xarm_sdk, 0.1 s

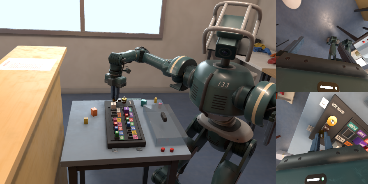R 322 -424 66, 0 0 -100, -24 97 0, 15. L 391 409 261, 0 0 -100, 0 -100 0, 110. Base. Camera 1020 497 620, -62 -66 -41, -75 66 6
right.set_servo_cartesian([321.9, -424.2, 65.8, -179.9, 0.2, -166.1])
right.set_gripper_position(115)
left.set_servo_cartesian([391.0, 408.8, 261.2, 179.9, -0.1, 0.0])
left.set_gripper_position(850)
base.move(0.0, 0.0, 0.0)

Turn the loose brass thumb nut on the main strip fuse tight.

right.set_servo_cartesian([322.0, -424.2, 57.8, -180.1, -0.1, -166.3])
left.set_servo_cartesian([391.7, 407.8, 261.0, 180.0, 0.0, 0.0])
